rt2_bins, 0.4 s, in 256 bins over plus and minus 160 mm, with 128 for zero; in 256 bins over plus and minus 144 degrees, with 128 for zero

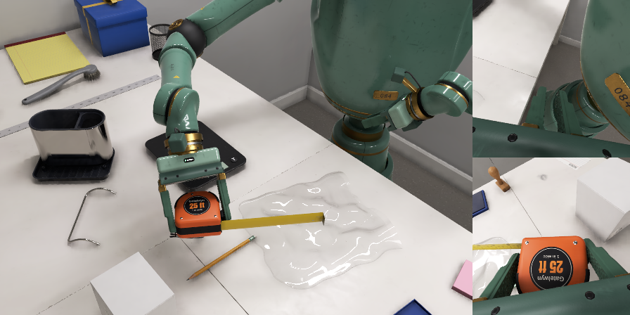R 604 -392 114, 67 29 -68, 39 -92 -1, 88. L 227 -41 91, -44 -59 -68, -80 61 0, 16. Camera 1116 -276 705, -76 -8 -65, -11 99 1

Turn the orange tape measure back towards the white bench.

0 141 121 128 128 128 126 72 128 128 128 128 128 128 217
